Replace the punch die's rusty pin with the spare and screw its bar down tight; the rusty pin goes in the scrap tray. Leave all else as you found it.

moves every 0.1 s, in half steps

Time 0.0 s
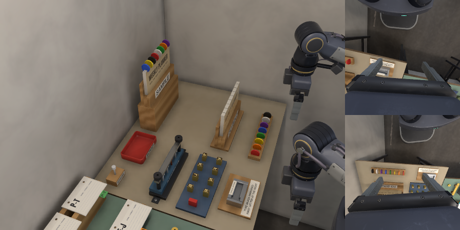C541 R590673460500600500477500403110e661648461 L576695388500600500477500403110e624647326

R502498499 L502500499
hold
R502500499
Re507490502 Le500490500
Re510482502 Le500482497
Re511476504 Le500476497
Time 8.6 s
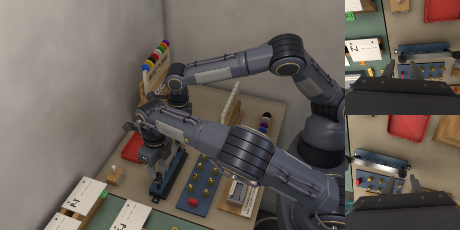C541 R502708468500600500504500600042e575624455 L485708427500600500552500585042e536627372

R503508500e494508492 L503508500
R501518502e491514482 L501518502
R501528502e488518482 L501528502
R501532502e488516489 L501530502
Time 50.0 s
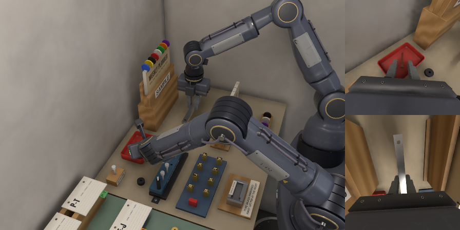C541 R516711506500600500592500462017e587620510 L466728474471565571592499539028e532635404

L502468499498502501500
L505450491490510498500
L508440478478520492500
L515448462461538490500
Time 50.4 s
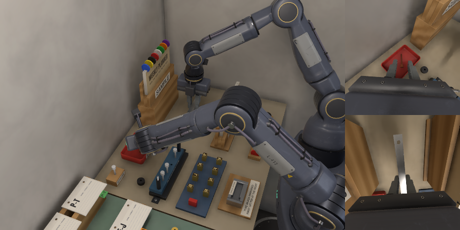C541 R516711506500600500592500462017e587620510 L467718471480573566596500529028e538630407

L518464447447556491504
L518488439441574497500
L517500435438588503500
L513506433440594512500
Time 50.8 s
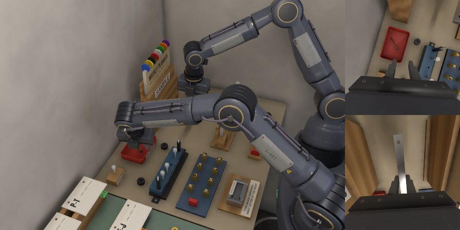C541 R516712506500600500592500462017e587620510 L470715459507594533597501475032e538635415

L508504437445596521500e504528543
L494502445448598531500
L476502455455598539500
L457500466465596546500
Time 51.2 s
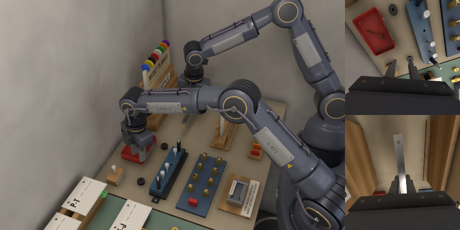C541 R516711506500600500592500462017e587620510 L467716448493600496558501418032e541637423

L443498477473596550500
L437496486485596545500
L441496491492596535500
L446500490498582520500
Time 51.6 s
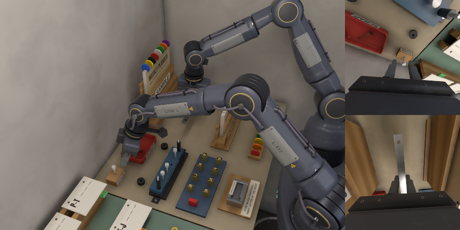C541 R516711506500600500592500462017e587620510 L455715445463593502493500400032e545630419

L451504491501568507500
L460506491501550502500
L474506493501530502500
L487504497501514502500
